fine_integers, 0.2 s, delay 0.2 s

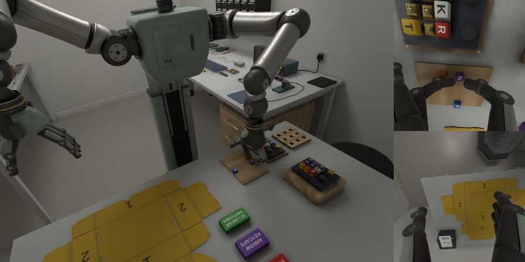R 420 -525 263, 0 0 -100, 0 100 0, 126, tips 0 -75 145, 23 74 147, 0 74 147, -23 74 147. L 515 82 21, 1 -1 -100, 100 1 1, 14, tips 0 17 129, 23 -102 129, 0 -15 131, -23 -103 129. Base. Camera 998 -339 603, -76 33 -56, 46 88 -10
42017,-52509,26266,9,-31416,-15,12610,0,-7530,14509,2303,7362,14674,0,7363,14674,-2303,7363,14674,51471,8155,2121,21981,22307,-12,1385,0,1657,12918,2303,-10220,12921,0,-1498,13115,-2303,-10302,12867,0,0,0

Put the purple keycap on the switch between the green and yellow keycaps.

42029,-52510,26255,15,-31423,-1,12610,0,-7528,14510,2303,7360,14675,0,7360,14675,-2303,7360,14675,51499,8252,1352,21982,22309,-2,1387,0,1665,12932,2303,-10167,12979,0,-1440,13114,-2303,-10329,12885,0,2,0
